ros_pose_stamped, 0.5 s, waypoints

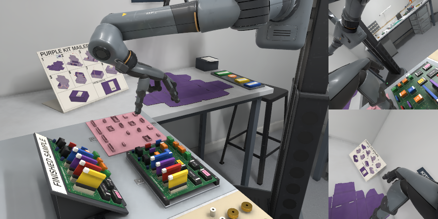R 508 -196 1239, 0 0 -100, 100 0 0, 96, tips 17 -13 122, 29 106 123, 6 107 125, -18 107 121. L 386 520 1032, -12 -8 -99, 72 68 -14, 96, tips 17 13 122, 29 -106 123, 6 -107 124, -13 -41 66. Base. Camera 159 1225 1342, 26 -88 -41, -96 -28 0
right_pose: {position: {x: 0.5076, y: -0.1962, z: 1.2388}, orientation: {x: -0.707, y: -0.707, z: 0.000, w: 0.000}}
right_gripper: {position: 0.0960}
right_thumb: {thumb_x: 0.0168, thumb_y: -0.0127, thumb_z: 0.1219}
right_index: {index_x: 0.0291, index_y: 0.1060, index_z: 0.1235}
right_middle: {middle_x: 0.0056, middle_y: 0.1070, middle_z: 0.1246}
right_ring: {ring_x: -0.0180, ring_y: 0.1068, ring_z: 0.1211}
left_pose: {position: {x: 0.3861, y: 0.5204, z: 1.0323}, orientation: {x: -0.394, y: -0.916, z: 0.060, w: 0.038}}
left_gripper: {position: 0.0960}
left_thumb: {thumb_x: 0.0166, thumb_y: 0.0131, thumb_z: 0.1217}
left_index: {index_x: 0.0291, index_y: -0.1061, index_z: 0.1234}
left_middle: {middle_x: 0.0056, middle_y: -0.1066, middle_z: 0.1244}
left_ring: {ring_x: -0.0131, ring_y: -0.0405, ring_z: 0.0663}
base: {forward: 0.0000, left: 0.0000, turn_left: 0.000}

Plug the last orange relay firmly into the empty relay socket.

finished: true
